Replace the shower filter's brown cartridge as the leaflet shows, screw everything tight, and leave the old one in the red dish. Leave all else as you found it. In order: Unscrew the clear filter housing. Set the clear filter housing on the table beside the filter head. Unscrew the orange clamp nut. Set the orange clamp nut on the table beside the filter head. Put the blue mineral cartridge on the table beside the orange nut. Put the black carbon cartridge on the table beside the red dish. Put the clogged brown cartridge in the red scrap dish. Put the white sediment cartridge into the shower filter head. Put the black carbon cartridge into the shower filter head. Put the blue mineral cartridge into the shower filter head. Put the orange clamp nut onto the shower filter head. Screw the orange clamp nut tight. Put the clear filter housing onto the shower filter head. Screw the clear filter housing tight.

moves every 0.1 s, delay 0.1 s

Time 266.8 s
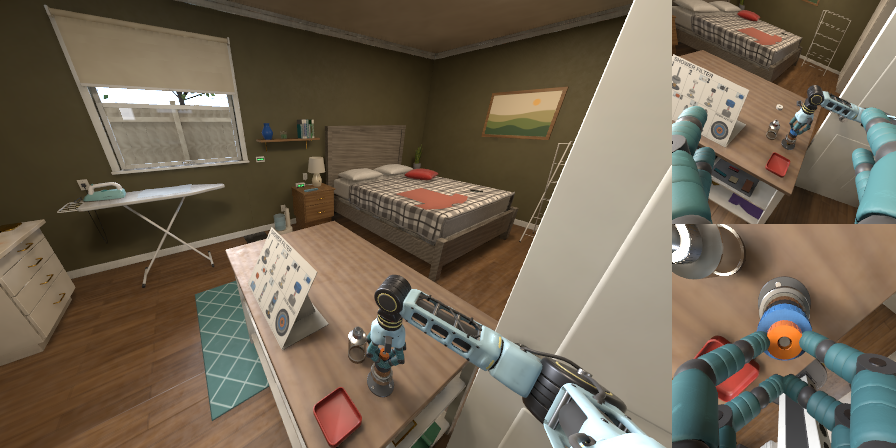C524 R533644348500600500599500487020t519482631i519519631m481505626r481494626e591597297 L424534280562527574579472445112t519566631i519434631m481434631r481566631e382590213

R507499500500462500500i500468483m500483489
R509499501500455500500t500523490r500517490
R510499502500445500500t500522490m500483490
R510498504500437500500
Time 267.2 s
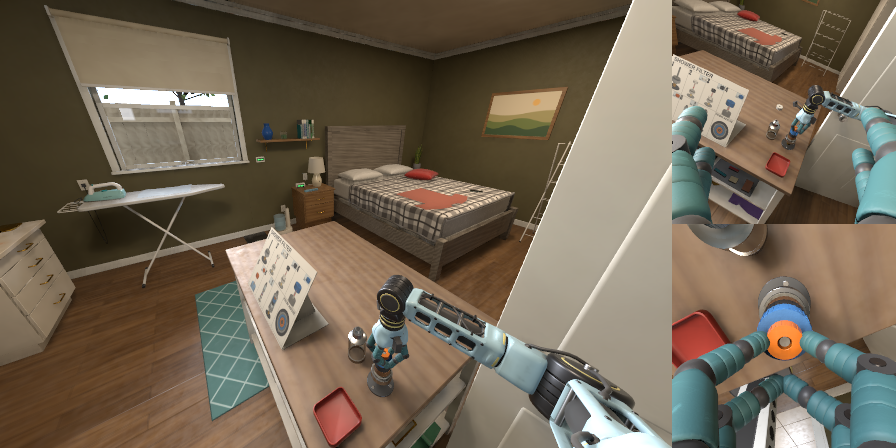C524 R535644348500600500596500528020t519482631i519519631m481505626r481494627e593594298 L424534280562527574579472445112t519566631i519434631m481434631r481566631e382590213

R510499507500431500500
R508499509500429500500
R507499510500428501500
R504498511500428501500
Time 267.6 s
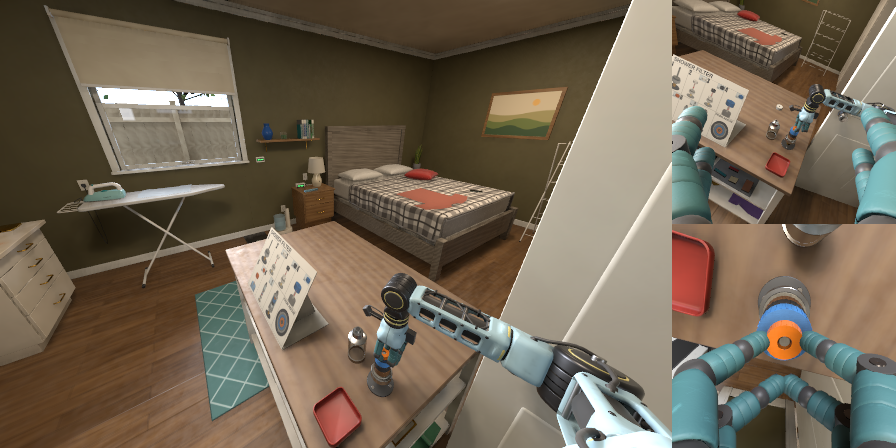C524 R538644350501600500546500589020t519482631i519519631m481505627r481494627e594590299 L423534280562527574579472445112t519566631i519434631m481434631r481566631e382590214

R502499511500428501500
R499499511501428500500
R497498510501428500500i500469484m500484490r500516490
R494498509501429500500
